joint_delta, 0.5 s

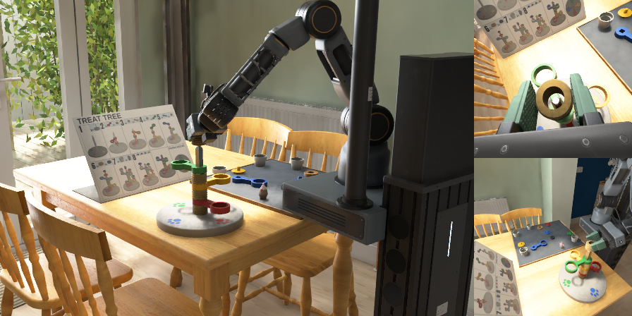R joints -67 23 115 -77 61 -49, 381 342 269, 85 -17 -49, -20 -98 0, 41. Torso joints 508. Base. Camera -903 1136 592, 78 -57 -25, -59 -81 0

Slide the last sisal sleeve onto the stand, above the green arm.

R500546507470489559490 B500500500
